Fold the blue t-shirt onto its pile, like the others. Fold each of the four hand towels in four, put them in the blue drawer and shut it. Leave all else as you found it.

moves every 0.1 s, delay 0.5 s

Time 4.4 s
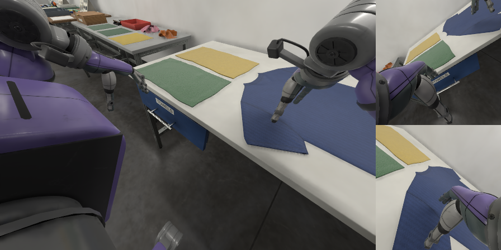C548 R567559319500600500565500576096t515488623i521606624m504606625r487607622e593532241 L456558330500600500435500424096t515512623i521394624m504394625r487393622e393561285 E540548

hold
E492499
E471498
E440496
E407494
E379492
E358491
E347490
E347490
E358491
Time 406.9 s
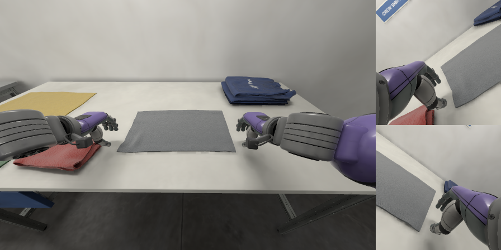C540 R548577328500597526500474597044t514517625i521577626m504577626r488577622e617538259 L434577328500597526499526403044t515482624i521424625m504424625r487424622e377537242 E500540

R494489515496500500500 L510490515496500500500
R494489516496500499500 L511490515496500500500
R494490515496500499500 L510490515496499500500
R494490514497500500500 L510490515497500500500
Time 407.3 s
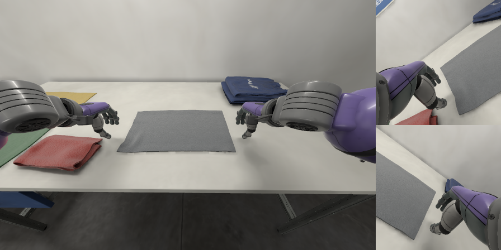C540 R547572333500599517500483599044t514517625i521577626m504577626r488577622e614535264 L436571333500599517499517401044t515482624i521424625m504424625r487424622e380536251 E500540

R497494509 L506494509498500500500
hold
R500500500500500500500
hold
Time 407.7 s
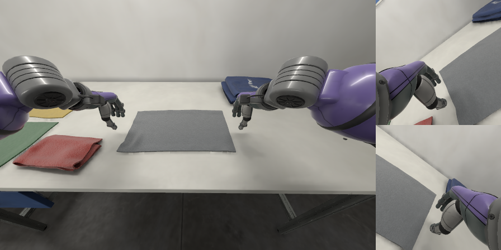C540 R545567339500599511500489599044t514517625i521577626m504577626r488577622e609533271 L440567339500599511499511401044t515482624i521424625m504424625r487424622e385535261 E500540

L500500500
hold
R499503503 L501503503
R497509508499500500500 L502509508499500500500
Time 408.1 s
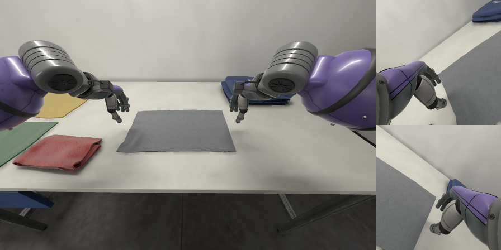C540 R543565342500600509500491600044t514517625i521577626m504577626r488577622e607533273 L442565342500600508500508400044t515482624i521424625m504424625r487424622e387535264 E500540

R494514512498500500500 L502514512498500500500
R493515514498500500500 L503515513498500500500
R493514514498500500500 L503515513
R494514513498500500500e490502509 L503514512499500500500
R494515513498500500500 L503515513498499500500
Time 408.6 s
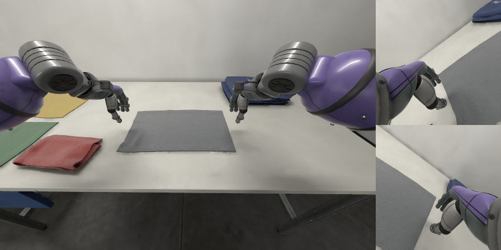C540 R543566343500600509500491600044t514517625i521577626m504577626r488577622e606533274 L443566343500600508500508400044t515482624i521424625m504424625r487424622e388536265 E500540

R494514514 L503515513498499500500
R494515514499499500500 L503515513498500500500
R494514513498499500500 L503514512
R495513510 L503513509499500500500
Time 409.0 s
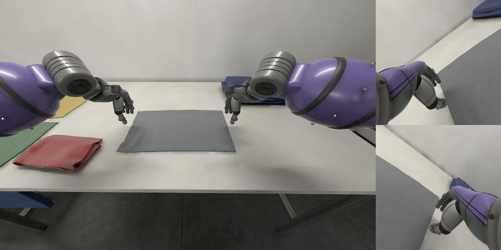C540 R540572348500600505500495600044t514517625i521577626m504577626r488577622e602535278 L444572348500600506500506400044t515482624i521424625m504424625r487424622e391538269 E500540

R497512505 L501512505
R499510501 L500510501
R500510500 L500510499
R501510500 L500510500
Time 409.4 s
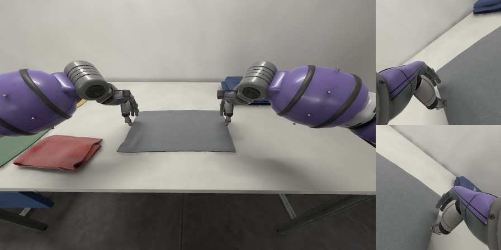C540 R538578353500600503500497600044t514517625i521577626m504577626r488577622e599537281 L445578353500600503500503400044t515482624i521424625m504424625r487424622e393540272 E500540

R500511500 L500511500
R500510500 L500510500e500500500
R500510500 L500509500
R500508500 L500507500
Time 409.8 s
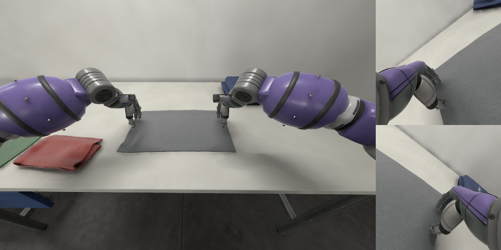C540 R537583356500600502499498600044t514517625i521577626m504577626r488577622e596540283 L446583355500600501500501400044t515482624i521424625m504424625r487424622e395543274 E500540

hold
Rt501500500
hold
hold
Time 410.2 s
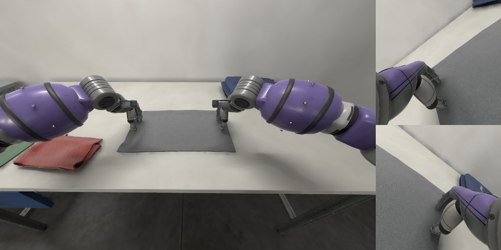C540 R537588356500600502499498600044t514517625i521577626m504577626r488577622e596542282 L446588355500600502500502400044t515482624i521424625m504424625r487424622e395543273 E500540

Rt501503500i500498500m500499500r500495500 Lt500497500i500501500m500501500r500505500
Rt501508499i500495499m500497499r500494500 Lt501492499i500504499m500502499
Rt501513498i500493499m500496499 Lt501487498i500507499m500504499r500505500
Rt501513498i500493499m500496499r500497500 Lt501488498i500507499m500504499r500503500
Rt501514497i499492498m500495499r500497500 Lt501487497i500508499m500505499r500503500
Rt501509498i499494499r500496500 Lm500505500r500503500
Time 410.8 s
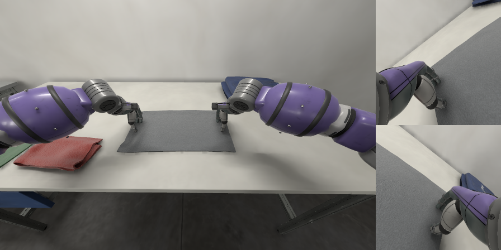C540 R537589356500600502499498600044t514517624i521576626m504577625r488576622e596543283 L446589355500600502500502400043t515482624i521424625m504424625r487424622e395544273 E500540

Rt501507498i500494499m500495500r500496500 Lt500493498i500506499m500505500r500503500
Rt500503500r500496500 Lt500497500r500504500
Rt500504499i500496499m500496500r500497500 Lt500496500i500504500m500504500r500504500
Rt500503500i500497500r500497500
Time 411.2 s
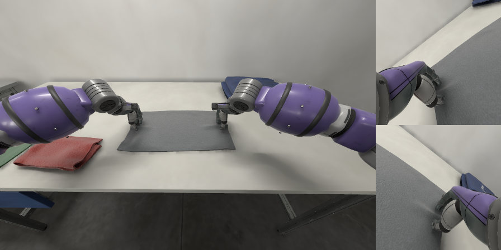C540 R537589356500600502499498600024t516531622i521568624m504572624r488570622e596543282 L446589355500600502500502400024t516469622i521431624m504428624r487430622e395544273 E500540

Rt500505499i500495500m500496500r500497500 Lt500495499i500504500m500504500r500503500
Li500504499m500504499r500503500
Rt500505499i500495499m500496500r500497500 Lt500494498i500505499m500504499r500504500
Rt500505499r500497500
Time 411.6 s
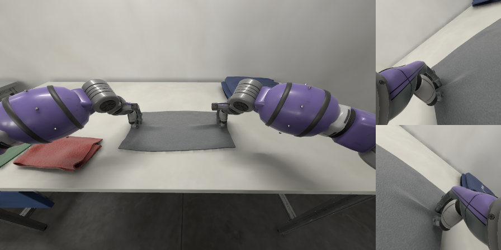C540 R537589356500600502499498600012t516537621i521563623m504567624r488565622e596543282 L446589355500600502500502400013t516463621i521437624m504433624r487434622e395544273 E500540

Rt500506499i500496499m500496500r500497500 Lt500494498i499504499m500503500
Rt500506498i500495499m500496499r500497500 Li499504499r500501500
Rt500507498 Lt501494498m500502500r500501500
Ri499494499m500496499r500498500 Li500504499m501503499r500502500
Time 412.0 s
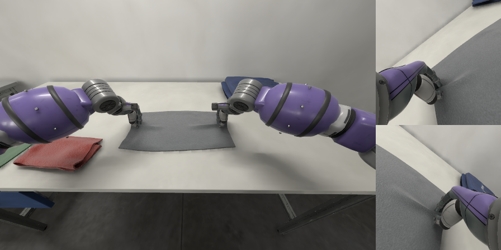C540 R537589356500600502499498600007t517540621i521560624m504564624r488563622e596543282 L446589355500600502500502400007t516460621i521440624m504436624r487438622e395544273 E500540

Ri499494498 Lt501493498
Rt500508497i499493498r500498500 Li500505499
Ri500493498m501496499 Lm500502500
Lm500503500r500501500
Lt501492498
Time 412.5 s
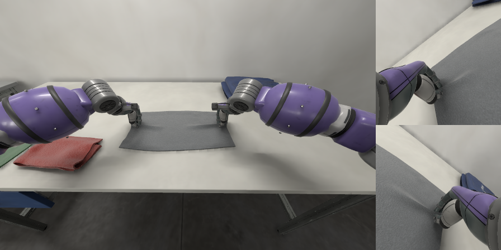C540 R537589356500600502499498600004t517541622i520559624m504561625r488557622e596543282 L446589355500600502500502400003t516458621i521442624m505440624r487442622e395544273 E500540

Rt500509497i500493498m500496499r500499500 Li500506498m500503499r500502500
Lm500503499
Lt501491497i500507498m500504499
Ri499492497m500495498r500499500 Lr500501500
Rt500510496
Li500508498r500501500
hold
Lm500505498
R501497500 L500498500t500490496r500501500
R501491500 L500491501
R501485500e501490501 L500485502i499508497
R500482500501501500500 L500482502501500500500
R500482500 L499484501
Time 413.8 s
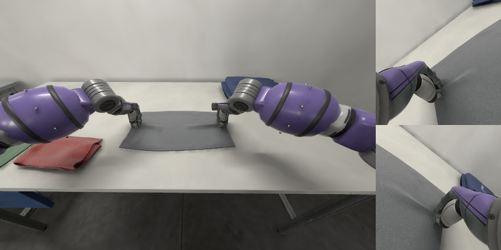C540 R537589356500600502499498600003t517541622i520558625m504560625r488555622e596543282 L446589355500600502500502400002t516459622i521442625m504440625r487445622e395544273 E500540

R500483501 L499483501
R501483501 L499483502501501500500t501489496
R501483501501500500500 L500483502
R500483501t500510497 L499483502501500500500
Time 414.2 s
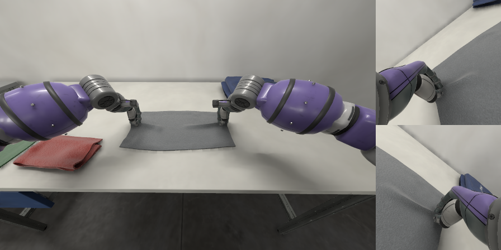C540 R537585356500600502499498600003t517541622i520558625m504559625r488555622e596540283 L446584356500600502500502400002t516459622i521442625m504441625r487446622e395542274 E500540

R500482504502500500500 L500482505502500500500
R500481506502500500500 L500482507502500500500
R501482507502500500500i500491497r500499500 L499481507502500501500
R501481507503500500500t500510496 L499481507502500500500e502490503
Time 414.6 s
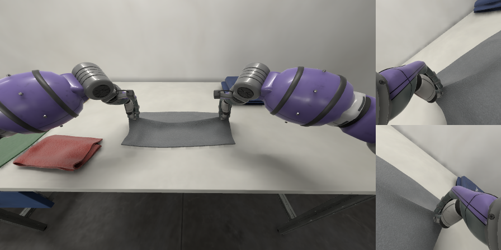C540 R537577356500600503500497600003t517541622i520558625m504559625r488555622e596537283 L445577356500600503499503400002t516459622i521442625m504441625r487446622e395539274 E500540

R501482507e499490501 L500482507503500500500
R501481507502500500500m500495499 L499481507503500500500
R501481507503500500500i500490497 L499481507502500500500
R500482507503500500500 L500482506502500500500
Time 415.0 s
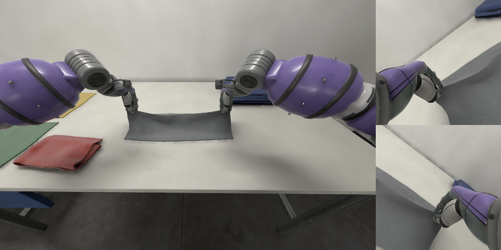C540 R537571358500600505500495600002t517542622i520559625m504559625r488555622e596535283 L445571358500600505499505400002t516459622i521442625m504441625r487446622e396538275 E500540

R500482507503500500500r500499500 L500482507503500500500
R501482507t500511496i499490497m501495498 L499482507503500500500
R501481507502500500500 L499482507502500500500
R500485505502500500500 L500485505502500500500
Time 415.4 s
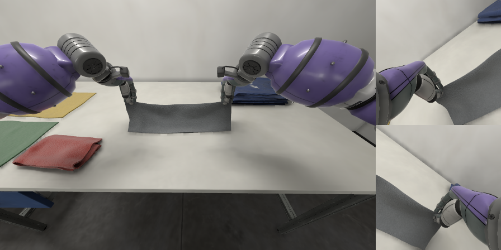C540 R538561361500600509500491600002t517542622i521559625m504559625r488554622e595530284 L445561362500600509499509400002t516458622i521442625m504441625r487446622e397533277 E500540

R500493502t500512496i500490496r500499500
hold
hold
hold
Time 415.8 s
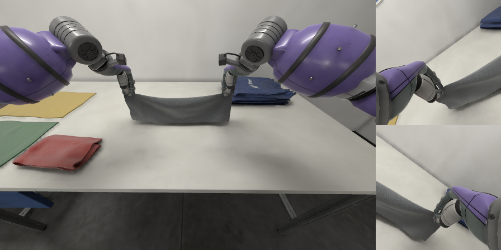C540 R538554364500599512500488599002t517541623i521558625m504558625r488554622e593527285 L445554365500599513499513401002t516458622i521442625m504441625r487446622e399531278 E500540

Ri499489496
hold
R500502500 L500502500
R500508498501500500500 L500507498501500500500
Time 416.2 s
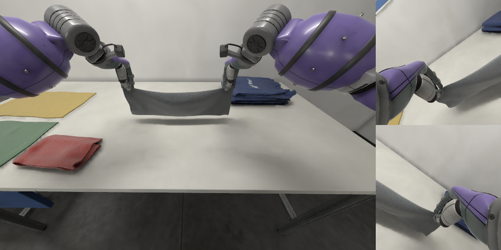C540 R538551365500599514500486599002t517542623i521559626m504558626r488553622e593527285 L445551366500599514499514401002t516458622i521442625m504441625r487446622e399530279 E500540

R500513497502500500500 L500512497502500500500
R500515497503500500500 L499515497502500500500
R500515497503500500500e507505495 L500515497502500500500
R500515497502500500500 L500515496503500500500
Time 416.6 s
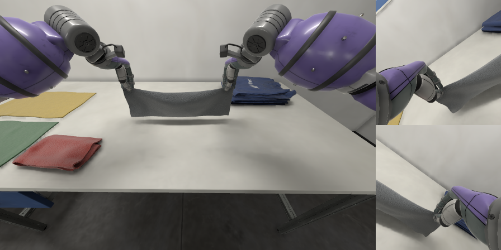C540 R538551365500599514500486599002t517542623i521559626m504558626r488553622e593527285 L445551366500599514499514401002t516458622i521442625m504441625r487446622e399530279 E500540

R500514496502500500500 L500514496
R500515496502500500500 L500515497502500500500e495505494
R501514495503500500500 L500514495503500500500e494504493
R500513490504500500500m500494497 L500513490504500500500
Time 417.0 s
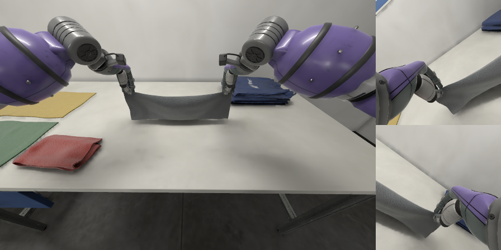C540 R538556364500599517500483599002t517542623i521559626m504558626r488553622e595530284 L444556365500599516499516401002t516458622i521442625m504441625r487446622e397534277 E500540

R500511486504500500500 L500511486504500500500
R500510485504500500500 L500510484504500500500
R500511485505500500500 L500510485505500500500
R500512484505500500500 L500511485505500500500
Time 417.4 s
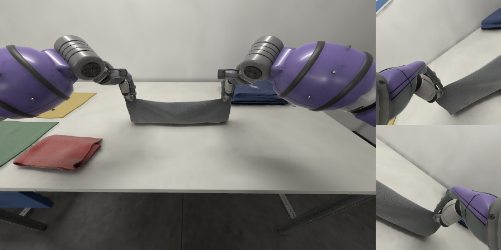C540 R538563363500598520500480598002t517542623i521559626m504558626r488553622e597533282 L445563363500598520499520402002t516458622i521442625m504441625r487446622e394537274 E500540

R500511484504500500500 L500512484504500500500
R500511484504500500500 L499511484504500500500
R500511485504500500500 L500511484504500500500
R500511485505500500500 L500511485505500500500
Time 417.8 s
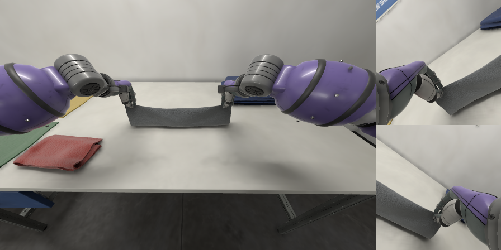C540 R538567358500596527500473596002t517542623i521559626m504558626r488553622e602537278 L445567358500596526499526404002t516458622i521442625m504441625r487446622e390539268 E500540

R500511485505500500500 L500511485505500500500
R500511485505500500500 L500511485504500500500
R500511485504500500500e505504493 L500510485504500500500
R500511485504500500500 L500511485505500500500
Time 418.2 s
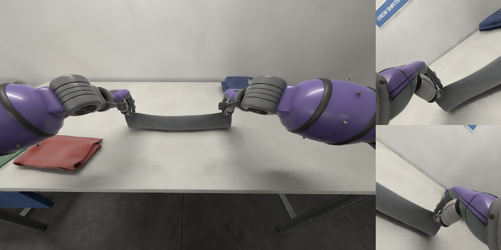C540 R538572351500594533500467594002t517542623i521559626m504558626r488553622e605540275 L444572351500594533500533406002t516458622i521442625m504441625r487446622e386542262 E500540

R500510485505500500500 L500511485505500500500
R500511485505500500500 L500511485504500500500
R500511485504500500500 L500511485504501500500
R500511485504500500500 L500511486505500500500
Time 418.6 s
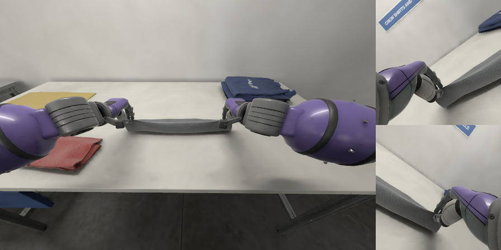C540 R538576345500592540500460592002t517542623i521559626m504558626r488553622e608544271 L444576345500592539500539408002t516458622i521442625m504441625r487446622e384544257 E500540

R500510486504500500500 L500510486504500500500
R500508488503500500500 L499508488503500500500
R500506490503500500500 L499506489503500500500e497498493
R499505490 L500506490
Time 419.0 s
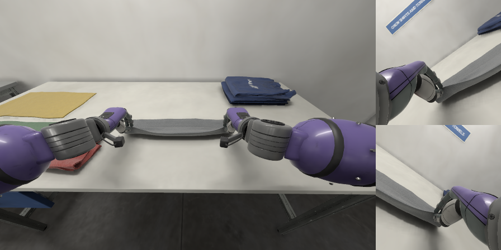C540 R538581339500589546500454589002t517542623i521559626m504558626r488553622e610547267 L445581339500589546500546411002t516458622i521441625m504441625r487446622e381546251 E500540

R500505490502500500500 L500505490502500500500
R500505490503500500500 L500506490502500500500
R500505491 L500504492502500500500
L500502496
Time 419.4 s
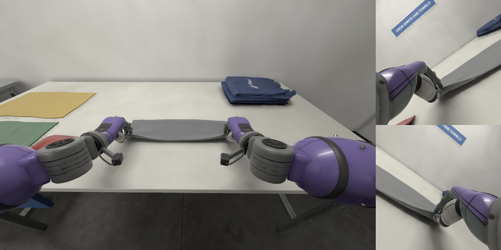C540 R538584333500586551500449586002t517542623i521559626m504558626r488553622e611550265 L444584334500586551499551414002t516458622i521441625m504441625r487446622e380546247 E500540

hold
hold
hold
R500500499t500510497m500495498 L500500499
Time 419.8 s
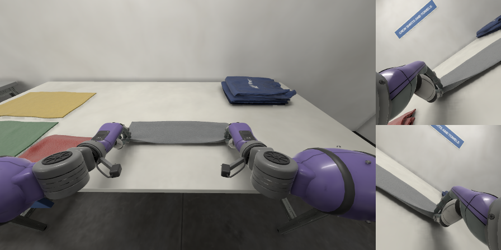C540 R538586329500584554500446584002t517542623i521559626m504558626r488553622e612553263 L444586329500584554500554416002t516458622i521441625m504441625r487446622e379547245 E500540

R500500498t500508497i500490497 L500500498t500491497
R500500498t499504498i500492497m500497498r500501500 L500500497t500495498i500507498m500504499r500499500
R500500498t499497501i500497499m500499499r500505500e500497501 L500500497t499504501i500501500m500500499r500495500
R500500497t498491501i500502499m500503499r500507499 L500499498t499510502i500497500m500498500r500492500
Rt498492502i500502500m500502500r500507500 L500499498t499510502
